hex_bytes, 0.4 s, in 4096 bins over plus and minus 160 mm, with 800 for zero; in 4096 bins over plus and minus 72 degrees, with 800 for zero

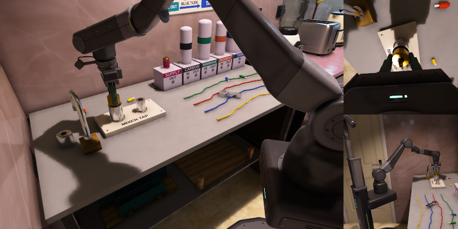R -231 370 703, 0 100 0, -41 0 91, 45. Camera 485, -2 54 84, 100 3 0

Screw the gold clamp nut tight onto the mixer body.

7FF801800802807C52AE7
